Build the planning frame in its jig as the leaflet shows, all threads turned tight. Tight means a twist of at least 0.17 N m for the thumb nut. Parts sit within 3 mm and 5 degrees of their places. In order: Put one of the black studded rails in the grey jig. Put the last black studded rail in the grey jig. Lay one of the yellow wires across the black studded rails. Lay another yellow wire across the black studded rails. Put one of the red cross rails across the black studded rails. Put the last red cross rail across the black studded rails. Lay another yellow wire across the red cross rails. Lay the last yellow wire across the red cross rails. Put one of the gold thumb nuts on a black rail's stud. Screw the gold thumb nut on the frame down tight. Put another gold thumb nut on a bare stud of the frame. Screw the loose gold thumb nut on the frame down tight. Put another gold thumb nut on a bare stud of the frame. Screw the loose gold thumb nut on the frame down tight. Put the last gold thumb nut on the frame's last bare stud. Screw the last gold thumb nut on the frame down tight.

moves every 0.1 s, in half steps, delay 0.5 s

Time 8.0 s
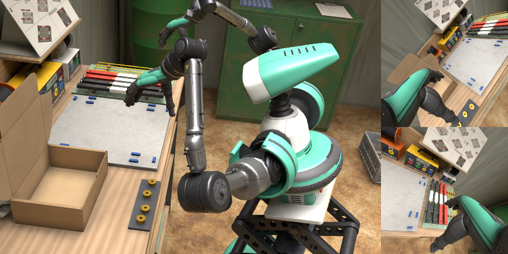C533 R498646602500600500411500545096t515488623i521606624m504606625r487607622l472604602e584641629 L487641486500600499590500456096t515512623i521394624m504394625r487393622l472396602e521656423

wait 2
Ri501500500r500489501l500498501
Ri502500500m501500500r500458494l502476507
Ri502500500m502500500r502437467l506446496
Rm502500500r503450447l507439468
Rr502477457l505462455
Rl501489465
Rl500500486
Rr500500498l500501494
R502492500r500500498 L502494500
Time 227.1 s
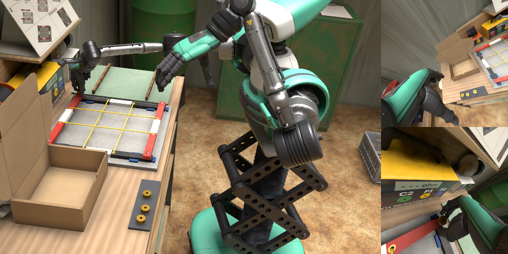C533 R409694598499600500438499579029t514524624i524568625m506568625r490542558l478541553e498651620 L507609463500600499598500519096t515512623i521394624m504394625r487393622l472396602e571627436

R498498500498398502500r500500502
R496498500498404502500r500500502l501500501
R498500500498412500500
R498498500498418500500
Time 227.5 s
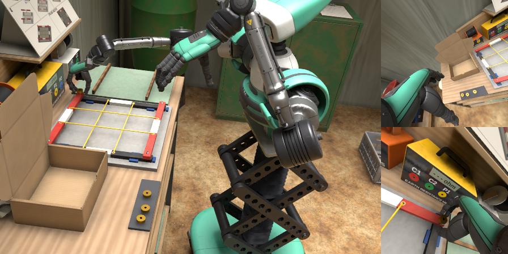C533 R409694599500600501401500513031t515524624i524569626m507570625r490540563l478540557e504654642 L507609463500600499598500519096t515512623i521394624m504394625r487393622l472396602e571627436

R498498500500424500500l500499501
R500498500500452500500
R502500498500482500500
hold
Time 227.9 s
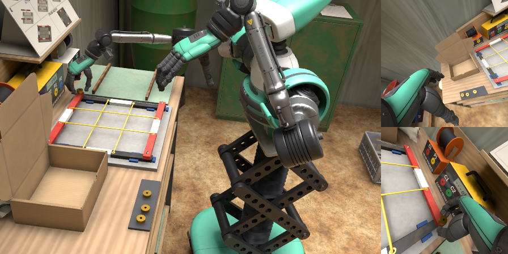C533 R409694599499600501418500442030t515524624i524569626m507570626r490540566l478540559e506654647 L507609463500600499598500519096t515512623i521394624m504394625r487393622l472396602e571627436

hold
hold
hold
Rt500505500i500494500m500494500
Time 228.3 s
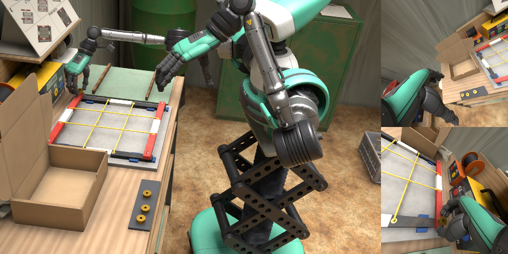C533 R409694599499600499451499413030t515524624i524569626m507570626r490540566l478539560e501652634 L507609463500600499598500519096t515512623i521394624m504394625r487393622l472396602e571627436

R498500502500504500500
R498498502500512500500i500494500m500494500
R500500500500522500500t500504500
R500500502500550500500t501508498i499495499m500496498r500500499l501500499
R502498500500578500500t502519494i498491497m499491496r500500497l501500497e529506570
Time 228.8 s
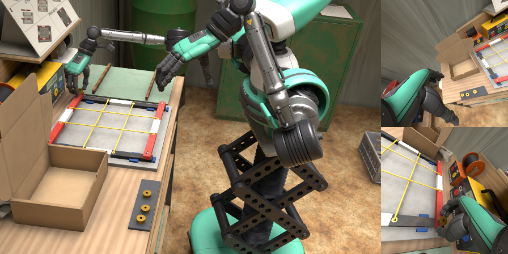C533 R409694599499600500451499413030t515524624i524569626m507569626r490540566l478539560e501651634 L507609463500600499598500519096t515512623i521394624m504394625r487393622l472396602e571627436

R502500500500590502500t503523492i498488496m499489495
R502500498498594502500t502518494i499490496m499491496r500500497l501500497e512506523
R502498498498596500500t502516495i499491497r500500497l501501497
R500498498498598500500t502515495
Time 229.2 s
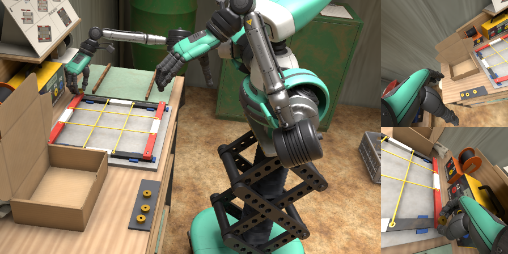C533 R409694599500600500439500420020t515528625i524563626m507563626r490540566l478539560e502653637 L507609463500600499598500519096t515512623i521394624m504394625r487393622l472396602e571627436

R500498498500600500500t503514495i498493497m500492496r500500497l500500498
R500498498500600500500i498493498m500492497r500500497l500500498
R500498498500600500500l500500498
R500496498500598500500t503518494i499492497m500491496r500501497l500501498
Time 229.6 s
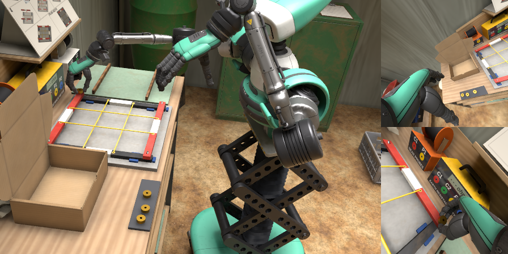C533 R409694599499600500403499475016t514531624i524562625m506563625r490540563l479539556e506654647 L507609463500600499598500519096t515512623i521394624m504394625r487393622l472396602e571627436

R502498498500584498500i499491497e477476403
R502498498500566498500t503519494i499490497m500490496l500501499
R502496498500556500500t503517495i498491498m500491497r500501499l500501499
R502496498500550500500t503514496i499493498m500492497
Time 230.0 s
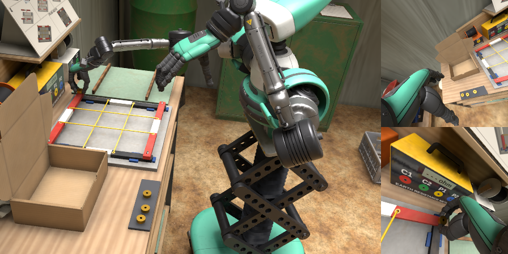C533 R409694599499600499411499546017t514530624i523562625m506562625r490540559l479540553e503654639 L507609463500600499598500519096t515512623i521394624m504394625r487393622l472396602e571627436

R504498498500530498500t503515496r499501499
R504498498502510498500t503516496r499502499
R502498500
R502498500500500500500t503514496m499492497
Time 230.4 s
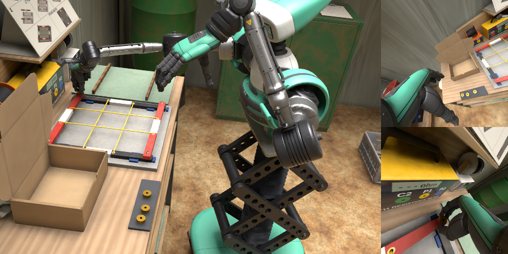C533 R409695599499600499451500587016t514530624i524561625m506562625r490541557l478541552e498651620 L507609463500600499598500519096t515512623i521394624m504394625r487393622l472396602e571627436

Rt502508498i498495499m499495498
Ri498496499
Rt502507498
Rt502506498
